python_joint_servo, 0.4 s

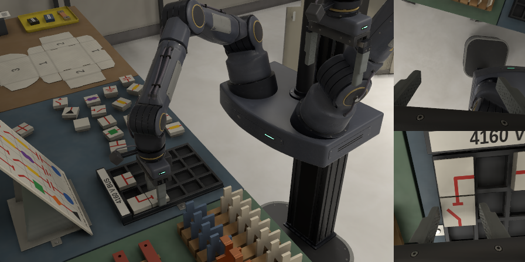R joints -26 70 0 55 -19 65 45, 577 60 38, 0 1 -100, -16 -99 -1, 57. L joints -16 -14 -8 91 -23 105 3, 282 322 394, 0 0 -100, 0 -100 0, 110. Torso joints 586. Base. Camera 1010 849 850, -48 -66 -57, -80 60 -4
right.servo_j([-0.454, 1.226, -0.001, 0.957, -0.338, 1.134, 0.784])
right.gripper.move(0.057)
left.servo_j([-0.278, -0.252, -0.136, 1.587, -0.394, 1.837, 0.049])
left.gripper.move(0.110)
torso.move(0.586)
base.move(0.000, 0.000, 0.000)

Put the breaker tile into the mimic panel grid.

right.servo_j([-0.413, 1.100, 0.023, 1.066, -0.366, 1.145, 0.756])
left.servo_j([-0.279, -0.251, -0.134, 1.582, -0.394, 1.841, 0.050])
torso.move(0.585)
